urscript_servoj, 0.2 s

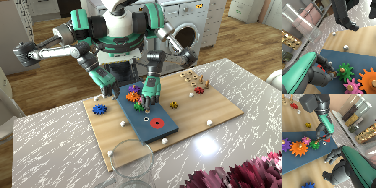R joints 93 59 -65 117 83 -69 12, 522 -127 904, 0 1 -100, 71 71 0, 27, tips 15 26 124, 24 68 125, 6 68 125, -10 40 66, -21 39 60. L joints 70 28 -49 107 43 -85 27, 572 28 844, 3 1 -100, -87 49 -2, 2, tips 15 -38 124, 24 -54 125, 6 -57 125, -10 -42 56, -22 -42 51. Torso joints 136. Base. Camera 1172 -166 1447, -74 20 -65, 27 96 0
servoj([1.6150, 1.0378, -1.1288, 2.0442, 1.4510, -1.1994, 0.2021]) # right
rq_move(182) # right
set_thumb([0.015, 0.026, 0.124]) # right
set_index([0.024, 0.068, 0.125]) # right
set_middle([0.006, 0.068, 0.125]) # right
set_ring([-0.010, 0.040, 0.066]) # right
set_little([-0.021, 0.039, 0.060]) # right
servoj([1.2187, 0.4866, -0.8549, 1.8746, 0.7558, -1.4769, 0.4743]) # left
rq_move(249) # left
set_thumb([0.015, -0.038, 0.124]) # left
set_index([0.024, -0.054, 0.125]) # left
set_middle([0.006, -0.057, 0.125]) # left
set_ring([-0.010, -0.042, 0.056]) # left
set_little([-0.022, -0.042, 0.051]) # left
set_torso([0.136])
set_base([0.000, 0.000, 0.0000])

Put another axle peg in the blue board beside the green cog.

set_little([-0.022, 0.039, 0.059]) # right
servoj([1.2105, 0.4888, -0.8587, 1.8742, 0.7493, -1.4666, 0.4741]) # left
set_thumb([0.015, -0.037, 0.124]) # left
set_index([0.023, -0.055, 0.125]) # left
set_middle([0.006, -0.058, 0.125]) # left
set_ring([-0.010, -0.041, 0.056]) # left
set_little([-0.021, -0.041, 0.052]) # left
